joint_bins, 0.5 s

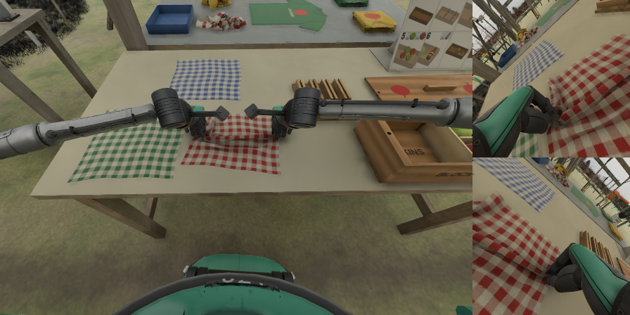R joints 94 43 -106 112 42 -65 83, 515 -96 17, -1 0 -100, 100 2 -1, 0, tips 11 39 125, 17 52 126, 3 51 126, -12 47 122, -27 49 110. L joints 72 52 -83 116 35 -71 72, 508 138 16, 1 0 -100, -100 -2 -1, 0, tips 13 -56 118, 21 -42 120, 4 -58 126, -12 -49 122, -28 -51 109. Torso joints 235. Base. Head 3 49. Camera 133 4 454, 55 3 -83, 5 -100 -1

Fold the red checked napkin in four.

132 131 131 133 131 125 125 1 128 128 128 128 128 128 128 128 128 128 128 128 128 128 128 132 129 133 131 137 122 124 0 128 128 128 128 128 128 128 128 128 128 128 128 128 128 128 128 128 128 128 128 128
